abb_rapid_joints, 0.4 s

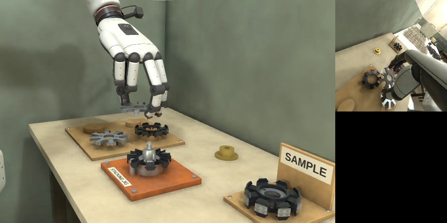R joints -58 22 103 -61 90 104, 429 353 103, 0 0 -100, 55 -83 0, 82, tips 21 14 177, 34 117 178, 8 118 178, -14 60 80, -31 60 73. Torso joints 467. Camera 374 -414 290, 15 95 -26, 99 -15 2
MoveAbsJ [-58.4,22.4,102.8,-60.7,89.6,103.7], vmax, fine, tool0;
g_MoveTo 81.7;
Set_thumb [20.9,14.4,176.6];
Set_index [33.8,117.2,178.0];
Set_middle [8.4,117.7,178.1];
Set_ring [-14.1,60.3,79.9];
Set_little [-31.2,59.6,72.6];
Set_torso [466.7];

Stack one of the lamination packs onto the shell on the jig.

MoveAbsJ [-54.5,24.0,100.4,-59.0,99.0,108.8], vmax, fine, tool0;
g_MoveTo 66.9;
Set_thumb [21.3,26.2,176.7];
Set_index [32.9,110.8,177.8];
Set_middle [8.5,112.4,177.5];
Set_ring [-14.3,60.6,79.5];
Set_little [-30.7,59.6,72.6];
